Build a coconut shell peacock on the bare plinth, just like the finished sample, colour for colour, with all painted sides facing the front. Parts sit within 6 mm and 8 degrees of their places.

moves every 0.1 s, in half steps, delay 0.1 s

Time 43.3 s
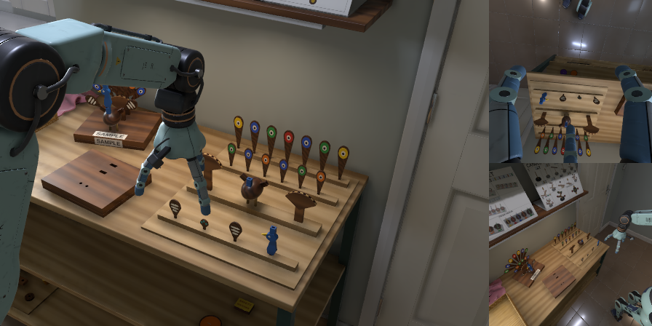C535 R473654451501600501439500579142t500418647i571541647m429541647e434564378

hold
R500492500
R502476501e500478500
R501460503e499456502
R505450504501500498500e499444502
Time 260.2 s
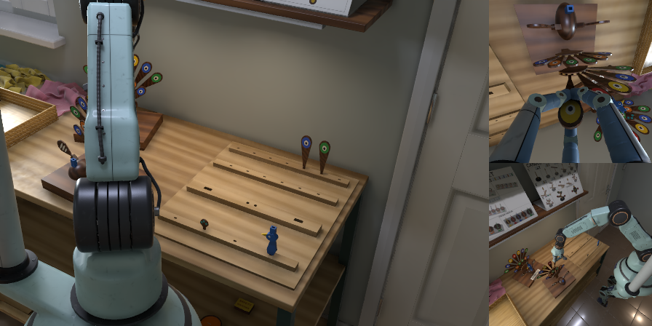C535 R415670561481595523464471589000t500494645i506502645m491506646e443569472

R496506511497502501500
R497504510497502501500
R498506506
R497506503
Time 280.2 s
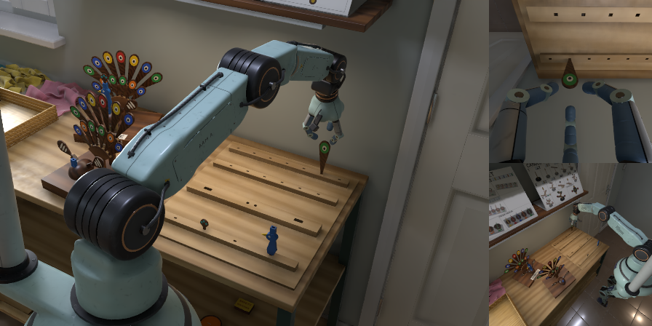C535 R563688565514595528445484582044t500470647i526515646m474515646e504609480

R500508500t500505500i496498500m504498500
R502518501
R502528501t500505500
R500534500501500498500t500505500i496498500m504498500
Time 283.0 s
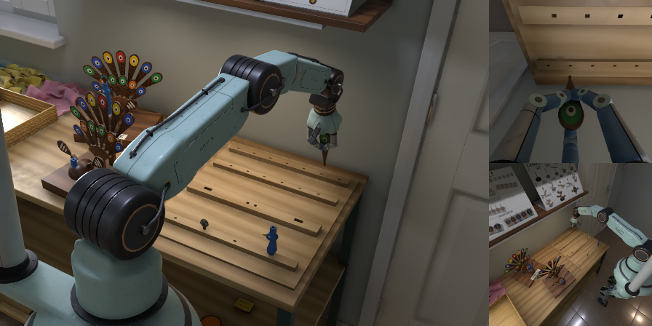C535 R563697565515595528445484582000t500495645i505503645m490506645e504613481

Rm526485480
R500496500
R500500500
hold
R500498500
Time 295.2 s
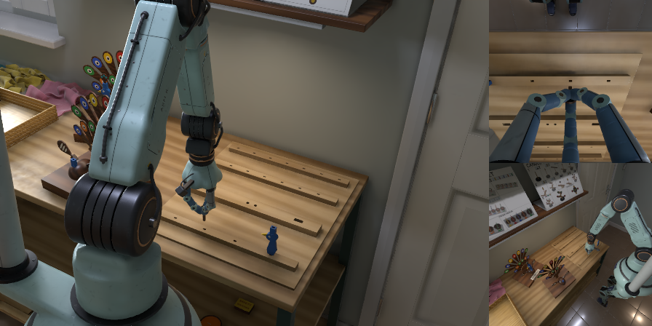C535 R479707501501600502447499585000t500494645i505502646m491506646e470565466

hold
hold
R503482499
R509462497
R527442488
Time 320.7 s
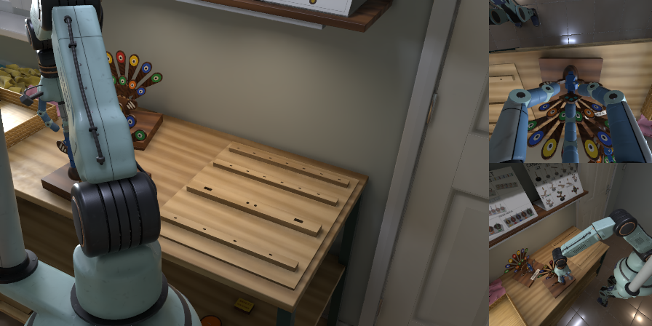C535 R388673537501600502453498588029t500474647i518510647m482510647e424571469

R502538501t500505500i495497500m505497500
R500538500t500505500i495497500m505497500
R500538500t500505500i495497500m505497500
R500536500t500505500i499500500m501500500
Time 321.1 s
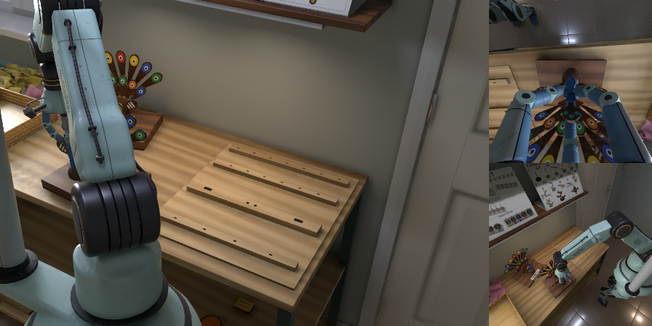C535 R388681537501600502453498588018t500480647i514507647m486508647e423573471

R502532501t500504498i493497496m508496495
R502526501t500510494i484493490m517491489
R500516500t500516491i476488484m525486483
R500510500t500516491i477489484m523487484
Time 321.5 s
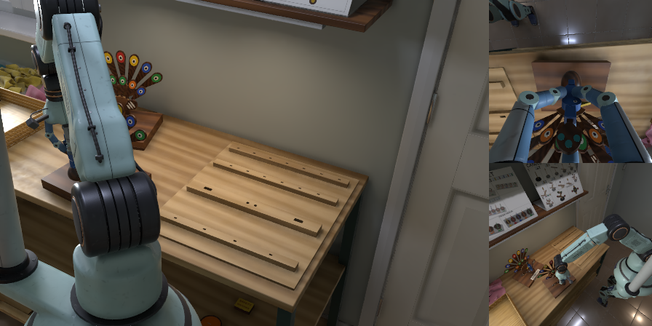C535 R388688537501600502453498588009t500485645i510504645m490506645e422576473

Rt500513493i480494487
Ri482498489m522484484
Ri481498489m521484484
Ri481499489
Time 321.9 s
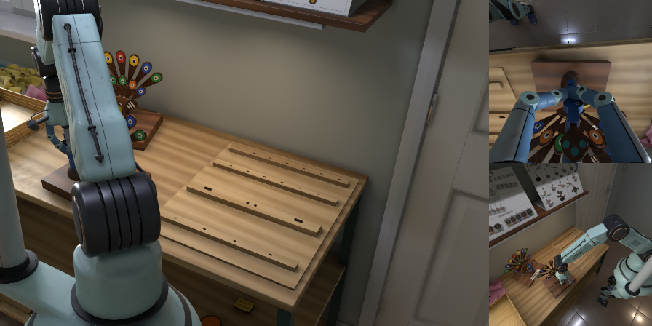C535 R388688537501600503453498588004t500488643i507498643m491507645e422576474

hold
Ri481500489m520483484
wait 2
Ri480501490m520482484
R500506500
R500506500497500501500i480502489m520481483
R502506501
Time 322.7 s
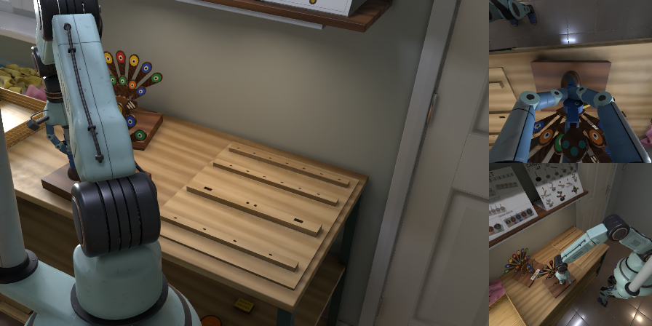C535 R388688537501600503453498588004t500488643i507499643m491507645e422576473

R502506501499502502500
R500508500i480503490m520480483
hold
R500510500i480505490
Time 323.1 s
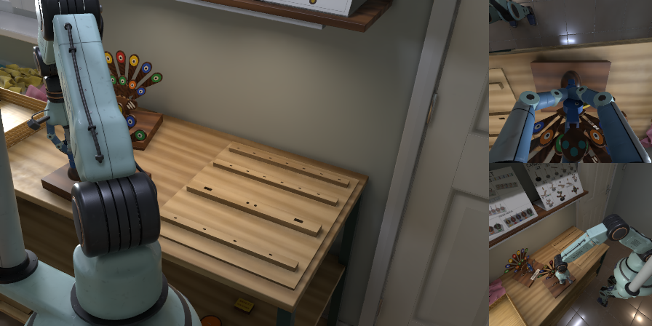C535 R388688537500600502454498589004t500488643i507499643m490506645e423576474

hold
R499500502
hold
R500502500t500511494i480506490m521479481
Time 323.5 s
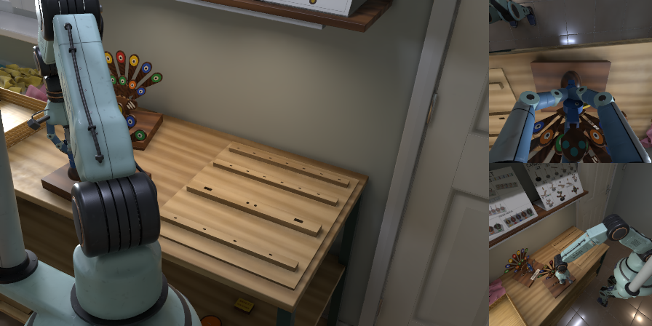C535 R388688538500600502454498589004t500489643i506499643m490506645e423576474

hold
hold
Ri480507491
hold
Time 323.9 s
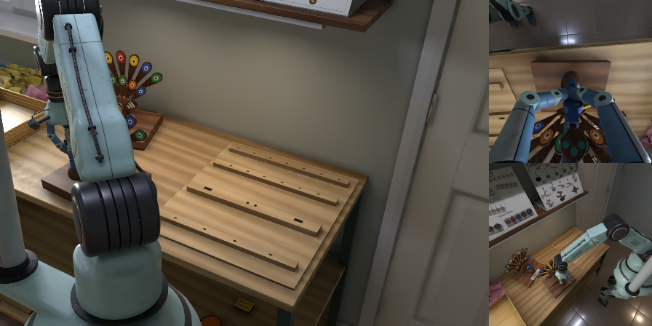C535 R388688537500600502454498589004t500489643i506499643m489505645e423576474

R503502505494500504500
R505502510491498508500
R507502511491498508500
R505504510492500506500t500510495i481507491
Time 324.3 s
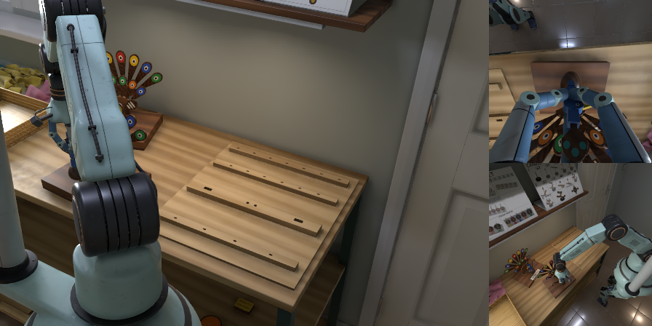C535 R389688539496600498453500588004t500489643i506500643m488503645e424578476

R503504509490502505500
R501504503495500503500
R499504497504500499500i481507492m524482480
R496504494508500496500
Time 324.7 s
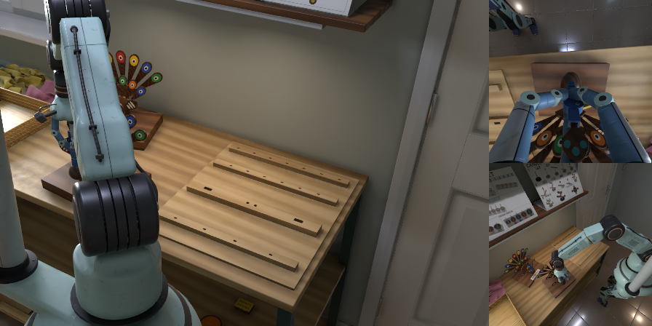C535 R390688539494600496453501588004t500489643i506500643m488503645e425579476

R496504494506500496500
R497504497503502497500
hold
hold
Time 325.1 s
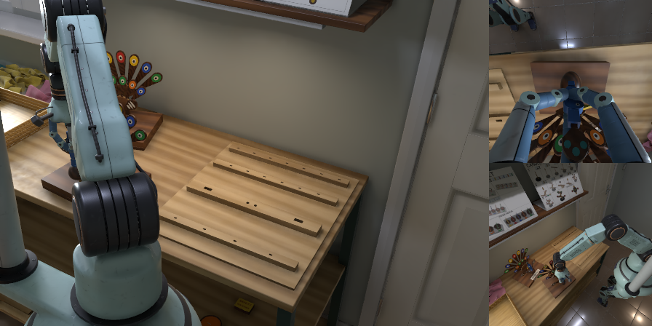C535 R389688538497600499453500588004t500489643i506501643m488503645e424577475

R500500500500500500500t499509496m525483480
hold
hold
hold
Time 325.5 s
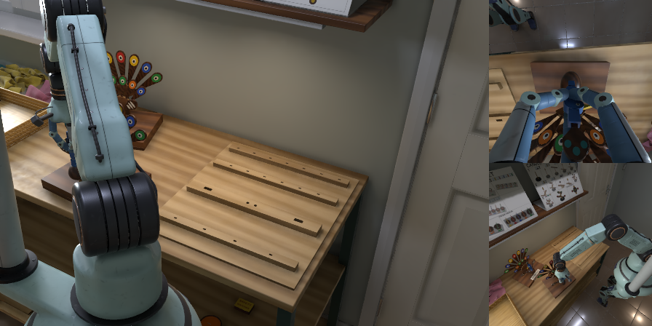C535 R389688538497600499453499588004t500489643i506501643m488504645e424577475

Rt499508495i483503492m524484480
Rt499504498i493500497m513491492
R500504500t500499500i500501500m500500501
Rt500498500i502502500m498501500
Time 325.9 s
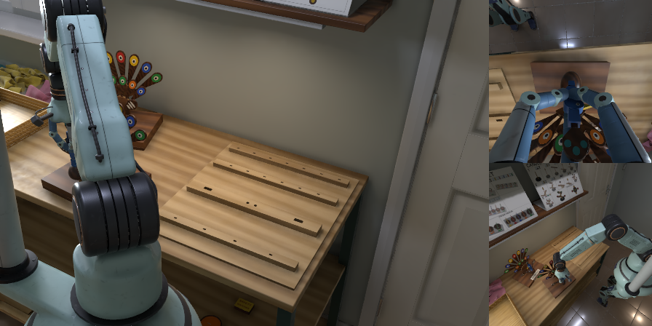C535 R389688538497600499453499588005t500489644i507500644m488504646e424577475

R498502499t500496500i503503500m496502500
Rt500487501i514510501m489507499
R498496499t500474502i528520501m477516499
R501482498t500466503i534522502m471519500
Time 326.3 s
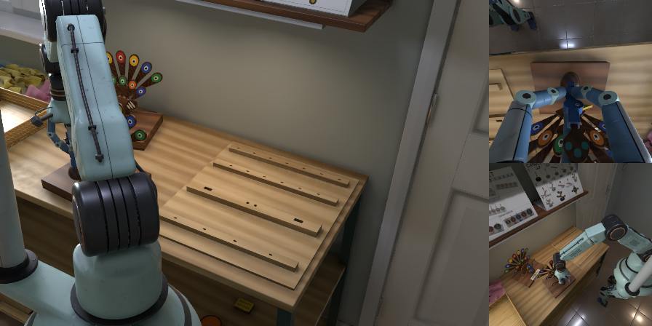C535 R389688538497600499453500588022t500480644i514506644m481508646e424577475

R500464500t500461502i535522502m468521501
R500450500t500459501i534520501m467520501
R500442500t500469500i526516501m474516501
R500438500t500482499i518511499m482511499
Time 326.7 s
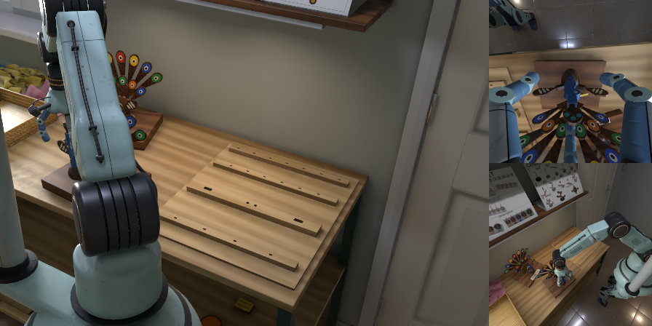C535 R389679538497600499453499588117t500431648i556532648m443533648e425574473

R498436499t500493499m492505499
R495438496i504502499
R491440489
R475438467501500498500
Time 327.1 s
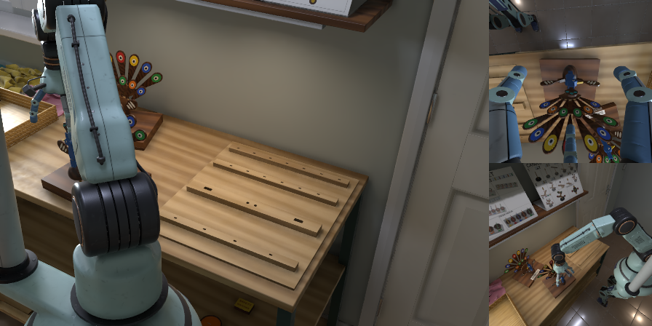C535 R388666537497600499453499588142t500420647i569540647m431540647e427569468

R461440445502500494500
R459448438502500494500
R463460446501500496500
R474472462
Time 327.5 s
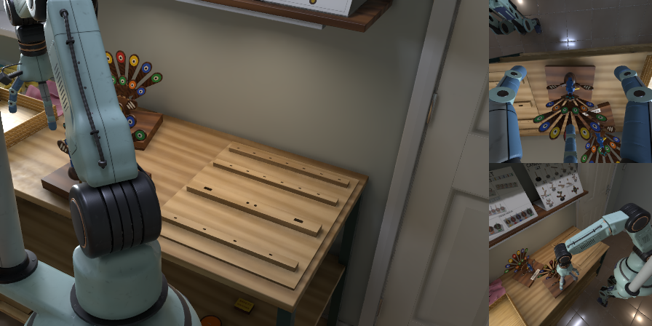C535 R380653525500600501453499588142t500419647i570540646m431540647e425561457

R487484481
R494494492
R497498497
hold
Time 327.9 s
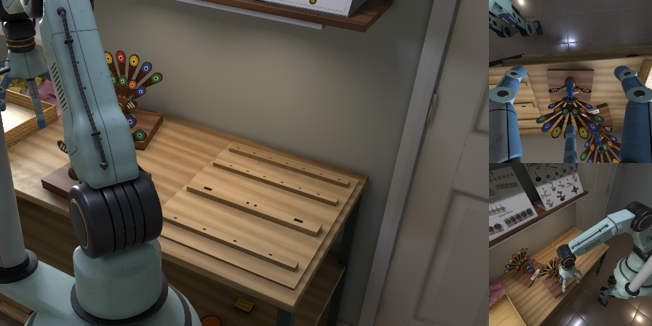C535 R378651522500600501453499588142t500419647i570540646m431540647e425560455

hold
hold
hold
hold
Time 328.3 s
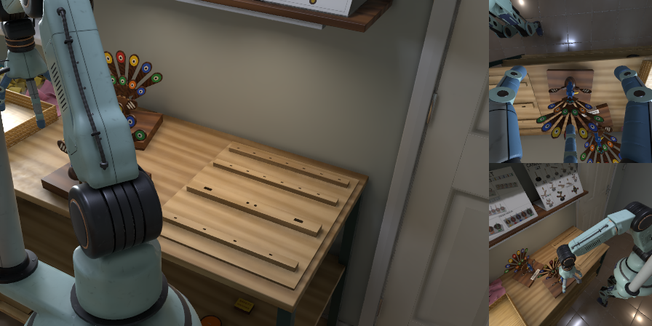C535 R378650522500600501453500588142t500419647i570540646m431540647e425560455

hold
hold
hold
hold
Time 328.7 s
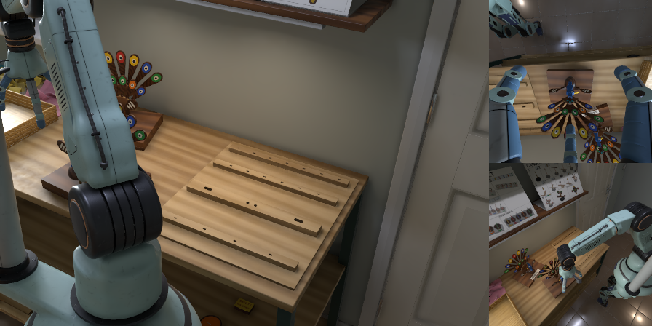C535 R378650522500600500453500588142t500419647i570540646m431540647e425560455

done
